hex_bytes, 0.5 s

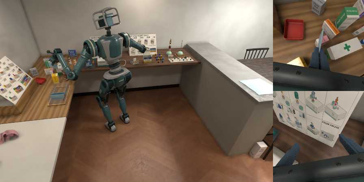R -259 789 2206, -47 76 44, 68 -1 74, 110. L -909 795 1609, -56 79 23, 38 0 93, 2. Base. Camera 1776, 0 58 81, 100 -1 0

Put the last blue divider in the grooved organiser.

80080080080080080000047C3ED60E9A17FB5B2FFC800800800
